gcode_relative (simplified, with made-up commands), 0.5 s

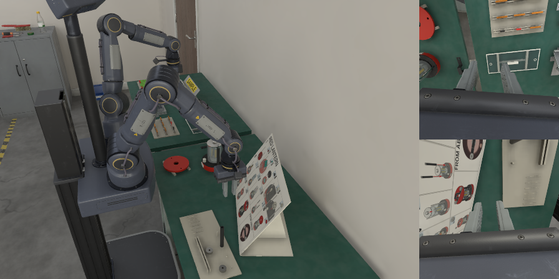R 413 -349 164, 0 0 -100, -100 -1 0, 23. L 380 371 308, 0 0 -100, 20 98 0, 40. Base. Camera 59 -1211 983, 26 81 -53, 95 -31 -1

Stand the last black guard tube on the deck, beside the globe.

T1 G91 G1 X-57.0 Y-92.5 Z-18.0
T2 G91 G1 X-0.2 Y-0.7 Z0.3
